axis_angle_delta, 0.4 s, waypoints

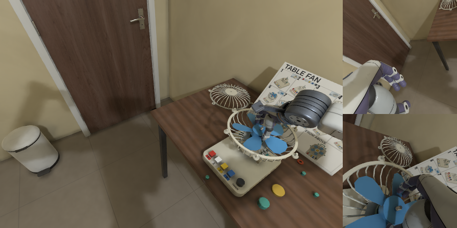R 589 -240 173, 1 -1 -100, 100 0 1, 64, tips 15 8 124, 24 88 125, 6 86 125, -10 40 65, -21 39 59. L 280 450 426, 0 -1 -100, -100 0 0, 26, tips 15 -26 124, 24 -67 126, 6 -67 125, -10 -40 66, -22 -39 59. Base. Head 10 44. Camera 131 14 638, 71 13 -69, 17 -98 0

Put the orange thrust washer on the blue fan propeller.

right position: 0.0 0.0 1.2; gripper: 5.9; thumb: 0.0 0.1 0.0; index: 0.0 -0.2 0.0; middle: 0.0 -0.2 0.0; ring: 0.0 0.0 -0.3; little: 0.0 0.1 -0.1
left position: 0.0 0.0 0.0; gripper: 2.7; thumb: 0.0 0.0 0.0; middle: 0.0 0.0 0.0; ring: 0.0 0.0 0.0; little: 0.0 0.0 0.0
base: 0.0 0.0 0.0
